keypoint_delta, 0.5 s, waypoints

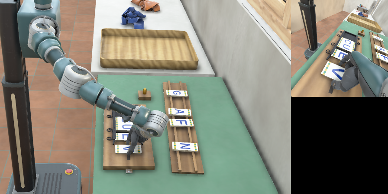R 0 992 1298, -35 94 -4, -8 1 100, 35, tips 16 12 124, 15 81 126, 6 44 64, -10 43 57, -22 41 52. Base. Camera 1029, 3 51 86, 100 -6 0

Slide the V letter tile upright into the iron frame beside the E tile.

R499501508500502503499498511t500499500i500501500m500500509r500498507l501497507 B500500500
